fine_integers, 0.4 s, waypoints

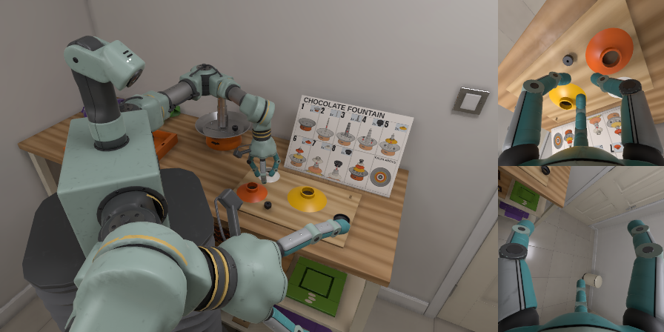R 258 -405 446, 80 19 -57, 46 -81 36, 142, tips 0 -82 147, 71 41 147, -71 41 147. L 442 191 126, 6 -7 -100, -61 79 -9, 36, tips 0 26 147, 22 -13 147, -22 -13 146. Camera 103 -636 820, 26 76 -59, 95 -32 0
25832,-40513,44603,25380,9213,13995,14210,0,-8181,14669,7075,4072,14674,-7074,4072,14674,44176,19075,12590,-10035,29412,-1340,3570,0,2577,14692,2233,-1328,14653,-2226,-1303,14643

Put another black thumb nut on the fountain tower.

25832,-40556,44591,25378,9245,14008,14210,0,-8180,14669,7073,4070,14675,-7073,4070,14675,43841,15422,8759,-8124,29955,-2033,3609,0,2576,14696,2238,-1320,14660,-2231,-1314,14638
